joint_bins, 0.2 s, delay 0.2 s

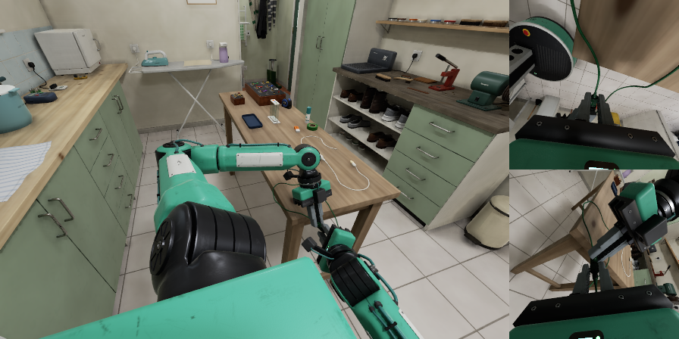R joints 51 -13 -88 88 15 -42 148, 395 409 35, 28 86 -42, 42 28 86, 18. L joints -35 72 31 118 98 -79 116, 397 450 32, 9 -44 -89, 98 18 1, 13. Torso joints 580. Camera 80 87 566, 24 76 -60, 95 -30 0

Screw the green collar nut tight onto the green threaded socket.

138 121 141 105 194 111 155 28 128 128 128 128 128 128 128 0 128
